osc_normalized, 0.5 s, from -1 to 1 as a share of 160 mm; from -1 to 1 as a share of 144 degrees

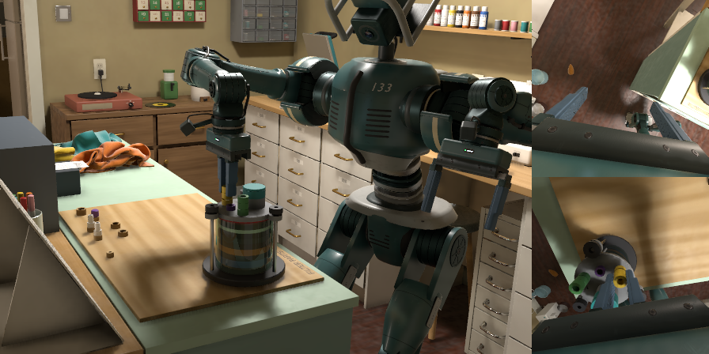R 480 -51 184, 0 0 -100, -23 -97 0, 20. L 358 407 221, 35 0 -94, 0 -100 0, 110. Base. Camera 1332 928 575, -67 -69 -27, -72 70 2

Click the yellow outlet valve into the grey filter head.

[0.001, 0.001, 0.035, -0.001, 0.000, 0.000, 0.83, 0.000, 0.000, 0.000, 0.000, 0.000, 0.000, -1.00, 0.000, 0.000, 0.000]
